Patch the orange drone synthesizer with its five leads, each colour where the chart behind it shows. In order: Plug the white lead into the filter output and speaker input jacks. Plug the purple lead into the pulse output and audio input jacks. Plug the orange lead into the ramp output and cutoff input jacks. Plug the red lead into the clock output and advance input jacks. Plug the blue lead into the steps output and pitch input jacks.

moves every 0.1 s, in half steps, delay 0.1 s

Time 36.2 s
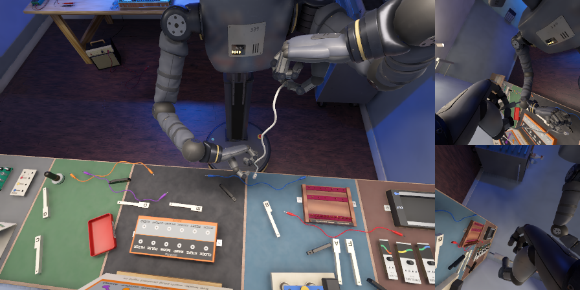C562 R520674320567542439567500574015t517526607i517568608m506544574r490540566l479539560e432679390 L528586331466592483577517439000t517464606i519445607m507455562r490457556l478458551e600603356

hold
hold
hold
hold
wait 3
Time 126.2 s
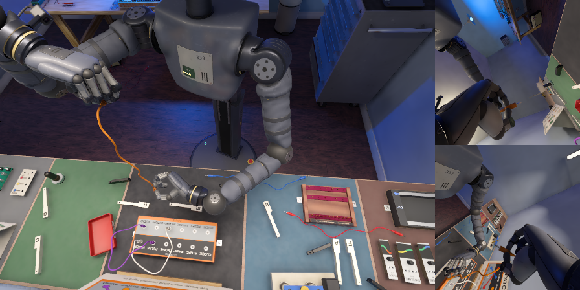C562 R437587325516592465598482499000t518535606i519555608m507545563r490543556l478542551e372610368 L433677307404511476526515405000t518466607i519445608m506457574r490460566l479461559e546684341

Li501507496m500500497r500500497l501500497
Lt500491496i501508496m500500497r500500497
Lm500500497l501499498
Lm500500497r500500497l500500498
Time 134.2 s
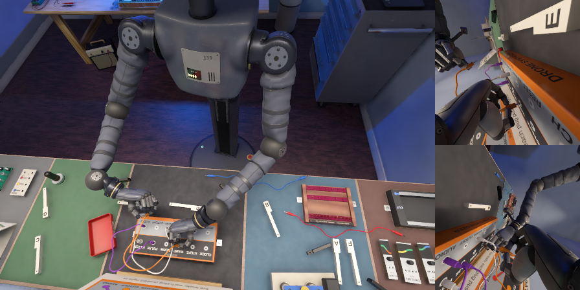C562 R425699287536547419591500541000t518535607i519555608m507545562r490543556l478542551e384677392 L448719263469548418593500464000t517465607i519445608m506456563r490458556l478459551e541684347

hold
hold
L501506502501498502500t502490495i503511494r500499500
L503510503500498503500t503483490i504517489
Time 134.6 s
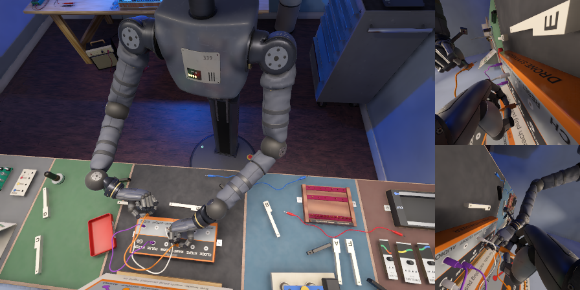C562 R425699287536547419591500541000t518535607i519555608m507545562r490543556l478542551e384677392 L448719263469549418593500464000t517465607i519445608m506456563r490458556l478459551e541684347

L503514503501500504500t504479486i505520485
L503516500501502504500t504478486i505521484
L503514500501502507500
L503518500501500507500
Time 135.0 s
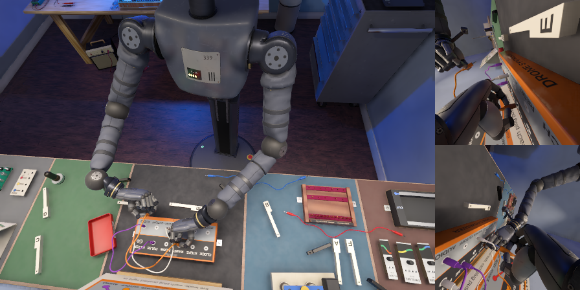C562 R425699287536547419591500541000t518535607i519555608m507545562r490543556l478542551e384676392 L448721264467548418594503465000t517465606i519445609m506456563r490457556l478459551e542684347

L503522500m500499499
L503522500503500503500
L504524502503500503500
L503520503
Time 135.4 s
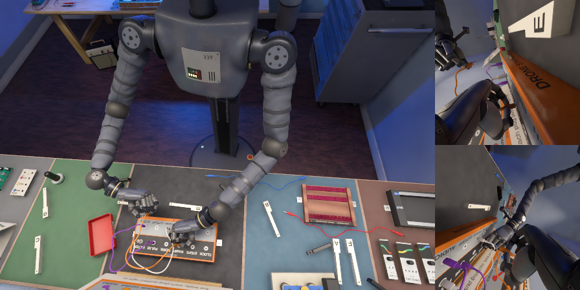C562 R425699287536547419591500541000t518535607i519555608m507545562r490543556l478542551e384676392 L448722263465546418593508465000t516464606i518445609m506455563r490457556l478459551e542683346

L504520505
hold
L504520505503500500500
hold
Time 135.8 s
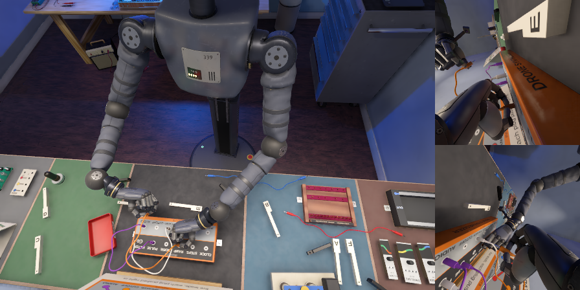C562 R425699288536547419591500541000t518535607i519555608m507545562r490543556l478542551e384676392 L448722263465545418593509465000t515464606i518444609m506455562r490457556l478459551e542684347

hold
L499510506501502489500
L497500505499502480500
L498496504499500486500
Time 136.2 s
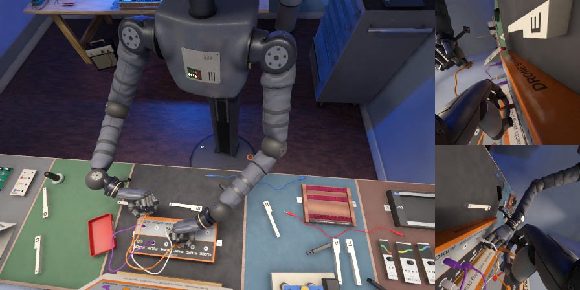C562 R425699287536547419591500541000t518535607i519555608m507545562r490543556l478542551e384677392 L448722263466547418593507465000t515464606i518445610m506455562r490457556l478459551e542683346

Le503498497
hold
L501496504
hold
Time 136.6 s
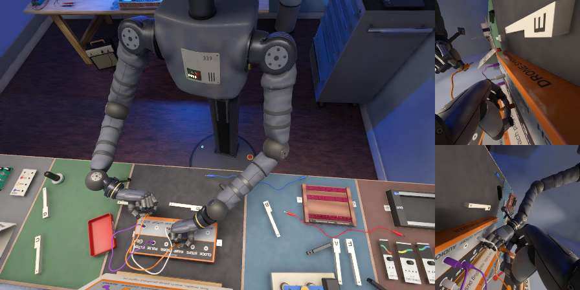C562 R425699287536547419591500541000t518535607i519555608m507545562r490543556l478542551e384677392 L448722263469548418594501465000t516464606i518445610m506455562r490457556l478459551e543682344

hold
L500500503
L500502503t503483490i504517488
Lt501494497i501506496
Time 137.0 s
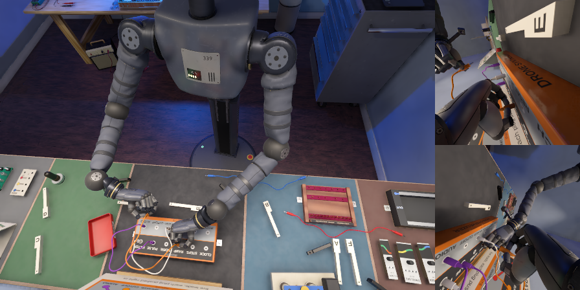C562 R425699287536547419591500541000t518535607i519555608m507545562r490543556l478542551e384676392 L448722263469548418594501465000t516464606i518445610m506455562r490457556l478459551e543682344

L500500503t500501500i500499500
Lt500502500i500498500
L501498504t500501500i500499500
L507486518t501501500i500498500
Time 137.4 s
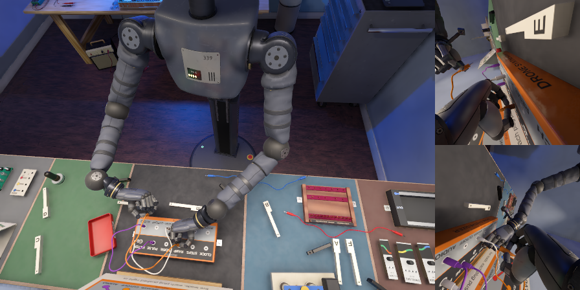C562 R425699287536547419591500541000t518535607i519555608m507545562r490543556l478542551e384676392 L448722264469548418594501465001t516465607i518444610m506455562r490457556l478459551e543682345

L512474537502500499500t501506500i499492500m500501502r500501501l500501501
R506506501500502500500 L520464556505496496500t500510500i498488499m500501505r500502504l500501504
R511514501500504500500 L525456565506490495500t500507500m500501506l500501503
R513518503503506500500 L521454555502488499500i500495499m500500506r500503504l501501506
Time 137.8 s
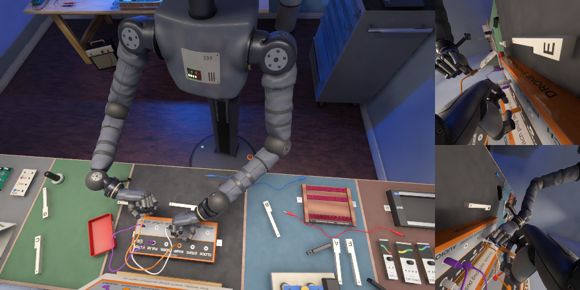C562 R425699287535547419592500540000t518535607i519555608m507545562r490543556l478542551e384677392 L450718271470550419594500466010t516471607i517436609m506456565r490458558l478459553e546686352

R511518501503506500500t500507496 L512458537497490503500t501500500i500499499m500500506r500501505l501501504
R509516498 L500470516496494501500m500500505l501501504
R506512498500502500500 L493482498497496500500r500499503
R503506497 L491488492e498498488
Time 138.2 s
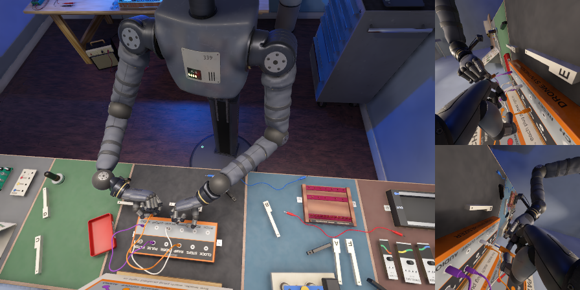C562 R428703287533548419593500537000t518535606i519555608m507545562r490543556l478542551e386678393 L453709280476550417596500472016t517474607i517432608m506456572r490460564l479461558e546690363

R503502500 L495494494498500501500m500500501r500500502e507496484
Le507496492
hold
hold
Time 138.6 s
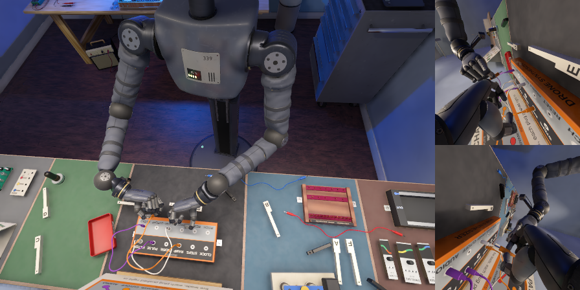C562 R428704287532548419593500537000t518535606i519555608m507545562r490543556l478542551e386679393 L452707278476549416596500473016t517474607i517432608m506456574r491460566l479461559e546690361

L498500501
hold
hold
R499518498500508500500
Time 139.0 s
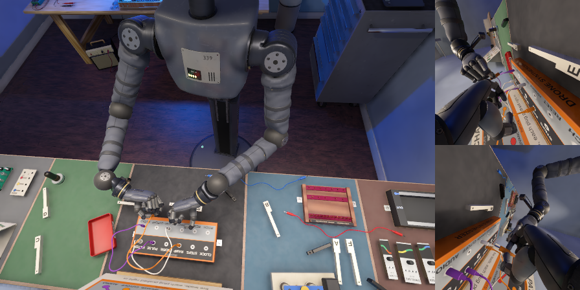C562 R428704287532548419593500537000t518535606i519555608m507545562r490543556l478542551e386679393 L452707279476549416596500473016t517474607i517432608m506456574r490460566l479461559e546690361

R496538495500514500500
R494556489502522499500
R492558481502526499500
R493544469500522500500i502492495
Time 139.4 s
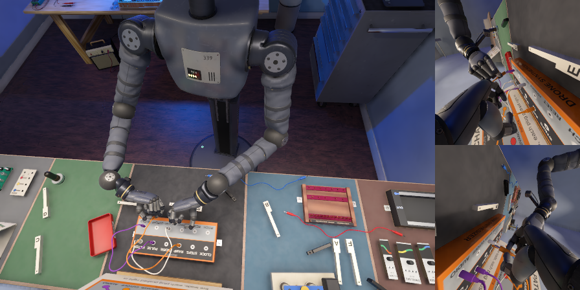C562 R427711285524548416596499527000t518535606i519555608m507545562r490543556l478542551e389681395 L452707279476549416596500473016t517474607i517432608m506456574r491460566l479461559e546690361

R496520460499516498500t500509495i502491494
R497506464t500510495i502490494
R498500476
R498500488t501510495
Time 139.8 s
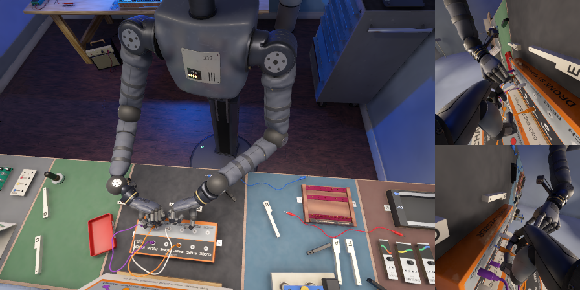C562 R425717278515548414599498516000t518536606i519555608m507545562r490543556l478542551e394683392 L452707279476549416596500473016t517474607i517432608m506456574r491460566l479461559e546690361

R501500494
hold
hold
R500500500
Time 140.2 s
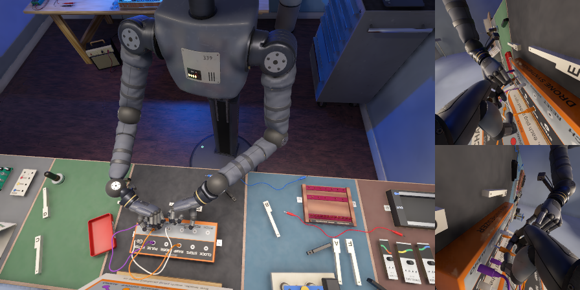C562 R425717276515548414599498516000t518536606i519555608m507545562r490543556l478542551e395682390 L452707279476549416596500473016t517474607i517432608m506456574r491460566l479461559e546690361

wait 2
R498502501500502500500
R500506503500502497500
R501508502
R501508502
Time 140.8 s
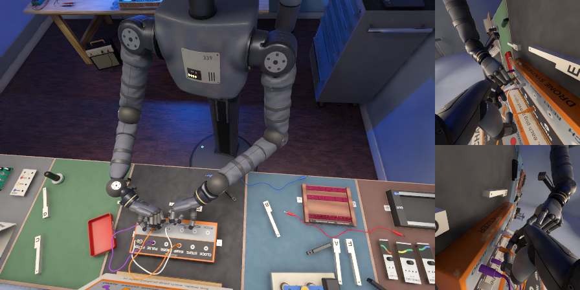C562 R425718277514548414599497515000t518536606i519555608m507545562r490543556l478542551e395682390 L452707279476549416596500473016t517474607i517432608m506456574r491460566l479461559e546690361

R498504504e493500503
R498502510
R497502513
R499504511
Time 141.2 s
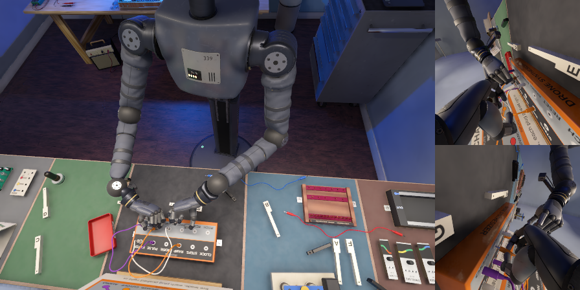C562 R425719277514548414599497515000t518536606i519555608m507545562r490543556l478542551e394683391 L452707279476549416596500473016t517474607i517432608m506456574r491460566l479461559e546690361

R499504508
Rt502512493i503488492
Rt502514492i503487491
L500500500
